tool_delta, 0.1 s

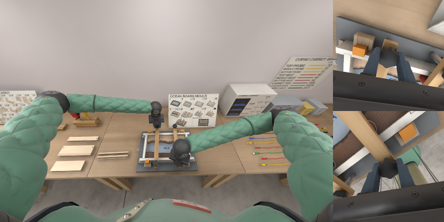R 73 726 245, 0 100 0, 93 0 -36, 32. L -73 724 523, 0 100 0, 100 0 10, 32. Base. Head 0 46. Camera 835, 0 72 69, 100 0 0

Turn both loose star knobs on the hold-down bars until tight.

R501501500501501560490 L499498500501500560469 B500500500 E500499
